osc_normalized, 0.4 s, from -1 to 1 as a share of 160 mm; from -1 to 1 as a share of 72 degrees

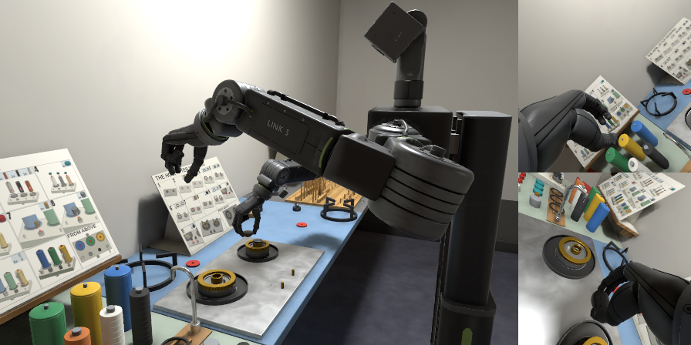R 482 -42 124, 0 0 -100, 75 66 0, 26, tips 13 19 105, 20 57 105, 5 58 105, -9 36 47, -19 35 43. L 440 381 399, 34 -9 -94, -91 24 -35, 22, tips 13 -22 104, 20 -56 105, 5 -56 105, -8 -34 55, -18 -33 50. Base. Camera 50 998 555, 35 -91 -21, -94 -35 0

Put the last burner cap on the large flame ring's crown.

[0.086, 0.571, -0.056, 0.003, -0.003, 0.063, 0.72, 0.000, 0.000, 0.000, 0.000, 0.000, 0.000, 0.000, 0.000, 0.000, 0.000, 0.000, 0.000, 0.000, 0.000, 0.000, 0.000, 0.002, -0.001, 0.000, 0.000, 0.000, 0.47, 0.000, 0.000, 0.000, 0.000, 0.000, 0.000, 0.000, 0.000, 0.000, 0.000, 0.000, 0.000, 0.000, 0.000, 0.000, 0.000, 0.000, 0.000]
